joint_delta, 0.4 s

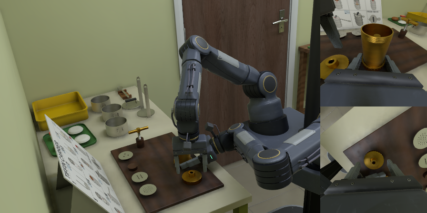R joints -7 54 34 81 -48 71 -9, 501 5 58, 0 0 -100, 90 -43 0, 80. L joints 13 86 55 121 13 -79 99, 482 -96 30, 84 -39 -39, -42 -91 0, 67. Torso joints 456. Base. Camera 933 917 786, -32 -84 -43, -91 40 -10

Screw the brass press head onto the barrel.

R512528497513472470515477 L502501500499503503501489
